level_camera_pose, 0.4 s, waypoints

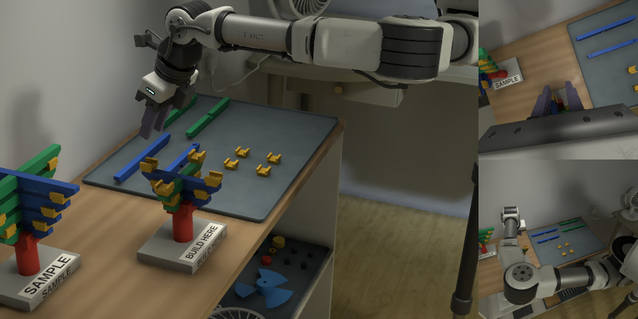R -152 602 1286, -34 92 19, 49 0 87, 28. Base. Camera 814, 0 46 89, 100 -1 0
R462650572466592519549500587028 B500500500

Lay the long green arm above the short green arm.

R463652610473591530579504561028
